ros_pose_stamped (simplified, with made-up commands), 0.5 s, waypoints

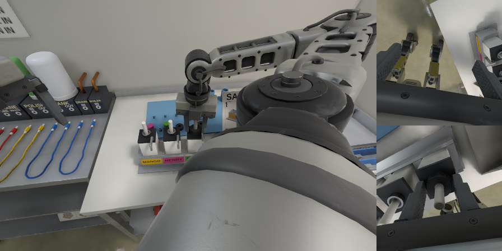R 232 -387 164, 0 -1 -100, -92 -38 0, 42. L 396 -78 335, 0 0 -100, 0 -100 0, 110. Base. Head -61 46. Camera 80 -70 536, 34 -61 -72, -87 -49 0
right_pose: {position: {x: 0.2315, y: -0.3871, z: 0.1642}, orientation: {x: 0.832, y: -0.555, z: 0.002, w: 0.002}}
right_gripper: {position: 0.0419}
left_pose: {position: {x: 0.3961, y: -0.0778, z: 0.3346}, orientation: {x: 1.000, y: 0.001, z: 0.000, w: 0.000}}
left_gripper: {position: 0.1100}
base: {forward: 0.0000, left: 0.0000, turn_left: 0.000}
head: {pan: -1.057, tilt: 0.798}

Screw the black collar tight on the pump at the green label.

right_pose: {position: {x: 0.2322, y: -0.3866, z: 0.1641}, orientation: {x: 0.978, y: -0.208, z: 0.000, w: 0.001}}
base: {forward: 0.0000, left: -0.0001, turn_left: 0.000}
